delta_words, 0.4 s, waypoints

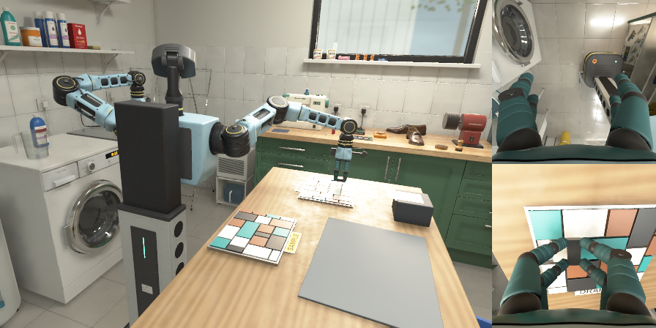R 419 473 1236, -4 99 -10, -35 -11 -93, 15, tips 19 -16 130, 19 16 130, -19 16 130, -19 -16 130. L -506 322 1475, -1 100 0, 94 1 -35, 112, tips 19 66 131, 19 -66 131, -19 -66 131, -19 66 131. Base. Camera 522, 1 32 95, 100 -3 0

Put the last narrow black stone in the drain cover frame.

R right 5 down 14 away 56 tipaway 0 close 15t500513495i500478489m500478489r500521490 L right 0 tipaway 0 B500500500
